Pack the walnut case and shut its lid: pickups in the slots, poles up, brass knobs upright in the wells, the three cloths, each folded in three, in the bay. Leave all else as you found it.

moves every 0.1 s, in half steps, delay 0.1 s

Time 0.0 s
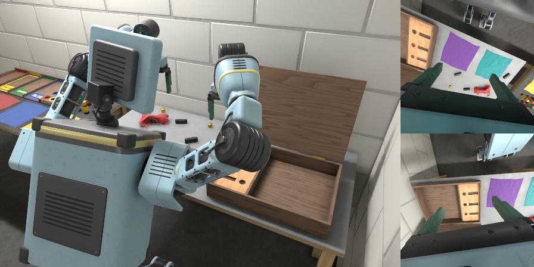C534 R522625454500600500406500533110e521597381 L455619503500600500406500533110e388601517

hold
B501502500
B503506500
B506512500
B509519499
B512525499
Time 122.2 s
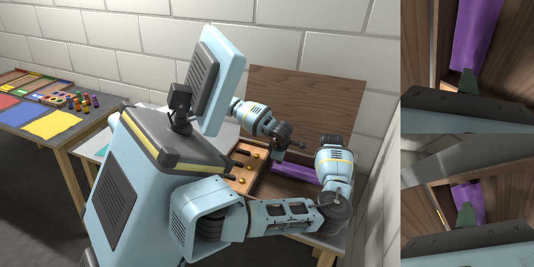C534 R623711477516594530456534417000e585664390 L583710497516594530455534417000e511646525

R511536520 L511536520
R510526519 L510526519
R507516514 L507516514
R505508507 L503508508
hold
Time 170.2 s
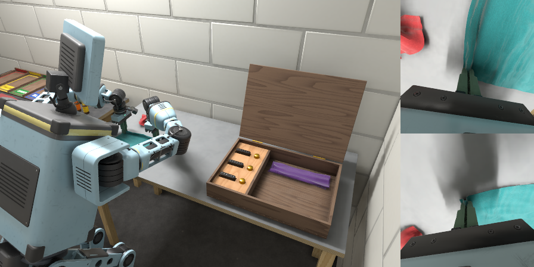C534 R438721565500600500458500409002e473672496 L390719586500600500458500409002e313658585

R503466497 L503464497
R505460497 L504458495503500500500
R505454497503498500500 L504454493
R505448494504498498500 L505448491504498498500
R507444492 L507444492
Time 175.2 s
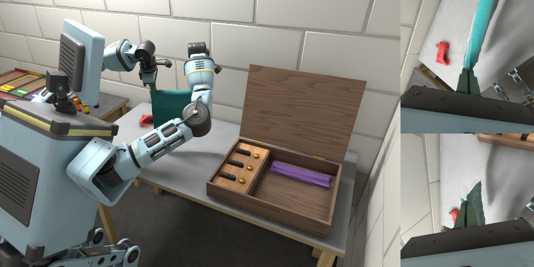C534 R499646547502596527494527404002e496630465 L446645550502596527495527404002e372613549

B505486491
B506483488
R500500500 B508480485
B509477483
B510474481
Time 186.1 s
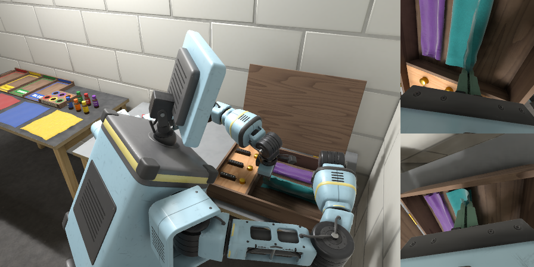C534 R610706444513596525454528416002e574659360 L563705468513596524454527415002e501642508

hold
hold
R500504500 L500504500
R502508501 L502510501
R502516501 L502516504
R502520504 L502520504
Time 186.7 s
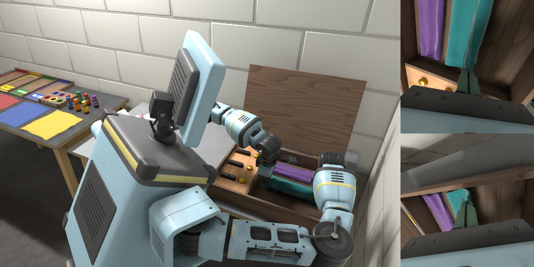C534 R610708445513596525454528416002e574660360 L564707469513596524454527415002e501643509

R505520507 L503520508501500498500
R508518512 L506520511
R508516518500500500500 L508516518
R511514520 L511514520
R512512523 L512512523
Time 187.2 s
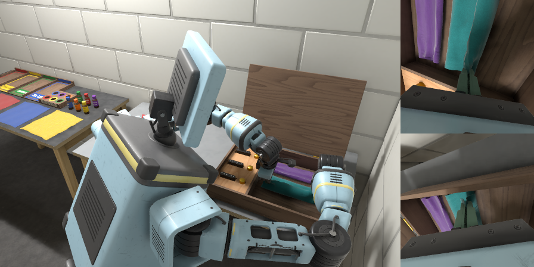C534 R612713448513596524454528415002e574662364 L565711472513596524454528415002e501646510

R511510520 L512512523
R510510522 L512510523
R512510523500500500500 L512510523
R512508523e501496530 L512508523
R512506523 L512508523
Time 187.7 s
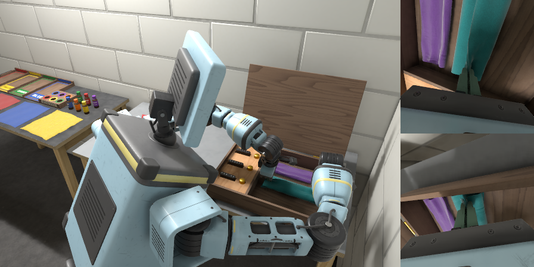C534 R615715454513596524455527415002e574663370 L568714478513596524454528415002e501648511

R511504520 L511506520
R510506519 L510506519
R508504515 L508504515
R506504511 L505504510
L503502505
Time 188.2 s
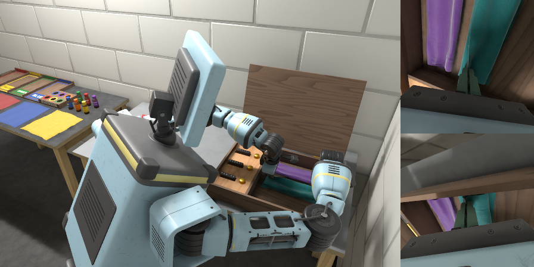C534 R617717459513596524455527415002e574663378 L571716483513596524454528415002e500649512

hold
R499500502
hold
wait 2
R502498504500500500510 L502498501500500500510
R505498510500500500514 L503498505500500500514
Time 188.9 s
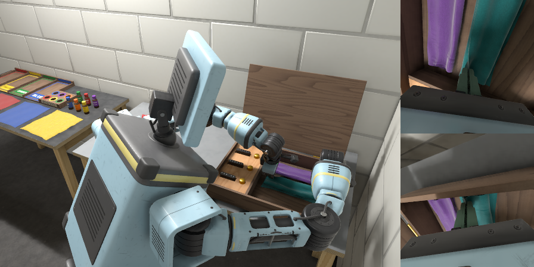C534 R618717459513596524455527415005e574663378 L571716483513596524454528415011e500649512

R508498512 L505496507
R506498511 L505496507
hold
hold
hold
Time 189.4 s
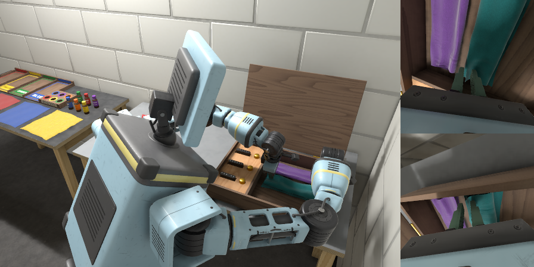C534 R619716461513596524455527415016e574663381 L572715485513596524454528415016e500649512

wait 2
R502490501 L499492502
R502482501 L500482503
R502476501 L500476503
R502476501 L500476503499498502500
R502476501 L500476503
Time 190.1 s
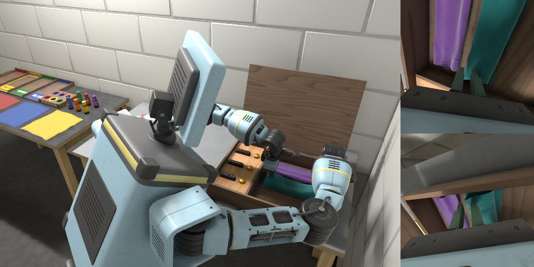C534 R619712462513596524455528415016e574661381 L572711485513596524454528415016e500647512

R502480501 L502478501
R500486500 L500488500
hold
hold
hold
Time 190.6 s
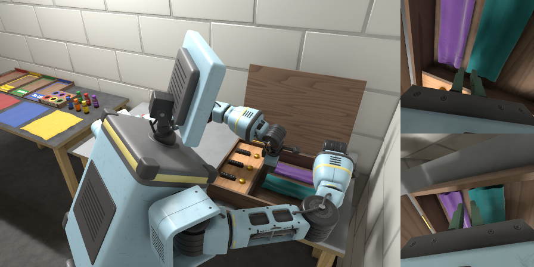C534 R619709462513596524455527415016e574659382 L572708485512596524455527415016e500645512

hold
R498502496499500502500 L498502496497500500503
R495506490495500503506 L497504492493500502506
R490508484489500506500 L493506486490500505500
R486508480486500507506 L490508484486500507504
R487508478485500508500 L489508480485502508500
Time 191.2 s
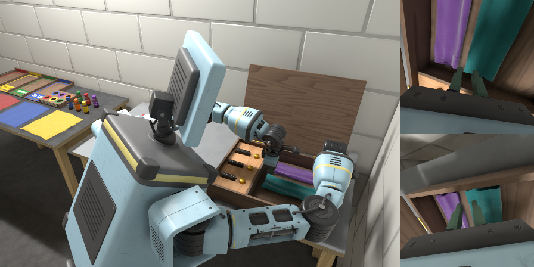C534 R618710459510598519454521414026e574659382 L571709483510598519454521414026e500647513

R487510478485500508504 L490508481485502508504
R487512478485498508500 L490512481486500507500
R487516481486498507500 L492516482488500505500
R492528488492500503500 L495526488492500503500
R495538493e500512497 L497536495
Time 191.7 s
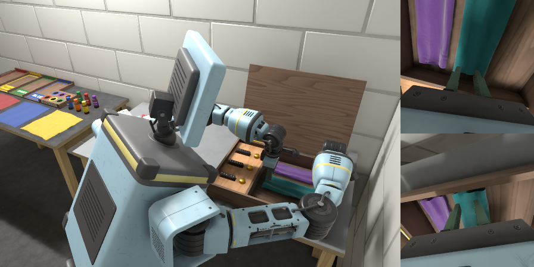C534 R614713454503600507453508412030e574659384 L569711479504600507453508412030e500650513

R498536496e501508498 L498536499
R498526499 L500526497
R500514500 L498514499
hold
hold
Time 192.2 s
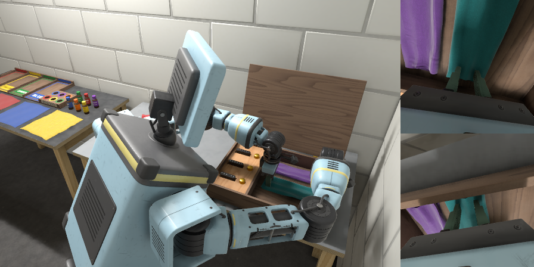C534 R614720453503600506453507412030e574662383 L568719478504600505453507412030e500654513

hold
R498502499
L500502497
R498502499
R498504499 L500504497
L500504500
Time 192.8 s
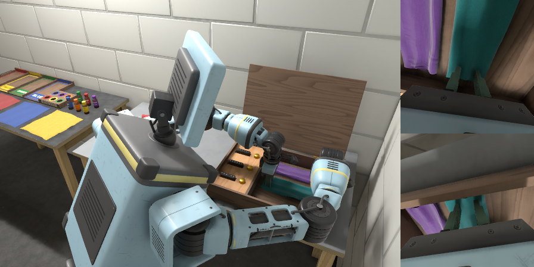C534 R613720453503600506453507412030e574662383 L568719477504600505453506412030e500654513

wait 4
R500502500
hold
hold
R500502497500500500494 L498502499500500500494
R498504496 L497504497
R498504496500500500497 L498504496500500500490
R498502496 L498502496
R498502496500500500496 L498502496502500501497
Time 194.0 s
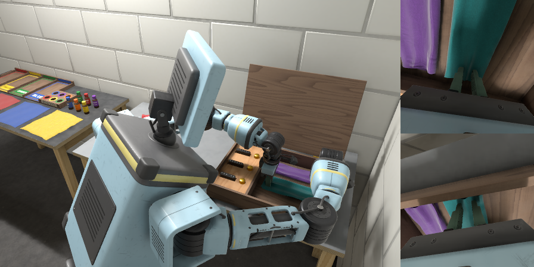C534 R613720452503600506453507412021e574662382 L568719477504600505453506412019e500654513

R500504494 L498504496
R500504494500500500496 L498504496500500500497
R498502496 L498502496
R498504496500500500497 L498504496500500500497
L498504496
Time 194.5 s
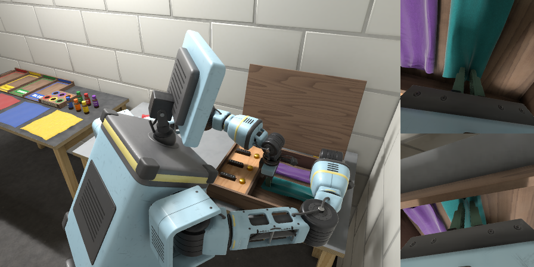C534 R612720451503600506453507412010e574662380 L567719476503600505453506412010e500654513

R498502496500500500497 L498502496500500500497
R498502496 L498504496
R498504496499500502495 L498504496500500500495
R500504494 L497502495
hold
